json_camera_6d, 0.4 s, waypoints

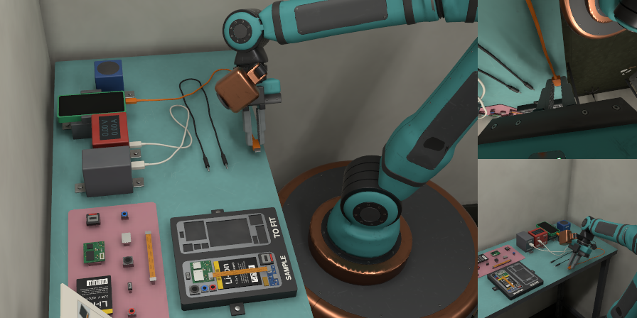R 34 -42 1402, 7 97 22, 98 -11 18, 15. Camera 1806, 5 -71 -70
{"arm": {"position": [0.034, -0.042, 1.402], "rotation": [-0.198, -0.201, 0.959, 0.977, -0.113, 0.178], "gripper": 0.015}}

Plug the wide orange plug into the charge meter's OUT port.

{"arm": {"position": [-0.011, -0.077, 1.370], "rotation": [0.184, -0.182, 0.966, 0.967, 0.212, -0.144], "gripper": 0.000}}
